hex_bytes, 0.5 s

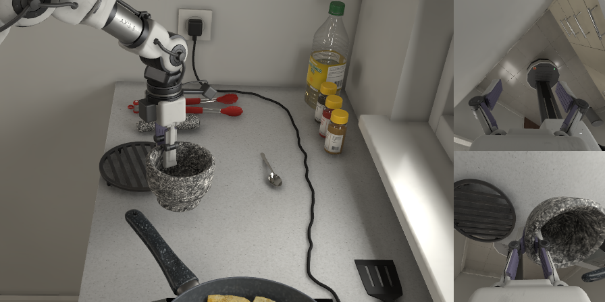R -67 721 1046, 5 100 -8, 54 -9 -84, 14. L -585 529 1426, 0 100 0, 75 0 -66, 96. Camera 834, 4 56 83, 100 -7 0

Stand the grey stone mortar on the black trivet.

87F28F75B8057C19D4FFF805809803800800800000
